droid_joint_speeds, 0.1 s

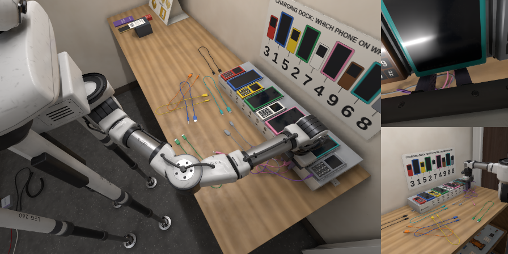R joints 71 86 -88 68 85 -90 -2, 752 -380 35, 1 -1 -100, -1 -100 1, 27. Torso joints 600. Base. Camera 383 -518 737, 15 55 -82, 89 -44 -13

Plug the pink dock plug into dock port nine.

[0.04, 0.04, 0.03, 0.06, 0.03, -0.05, 0.02, 0.76, 0.001, 0.000, 0.000, 0.00]
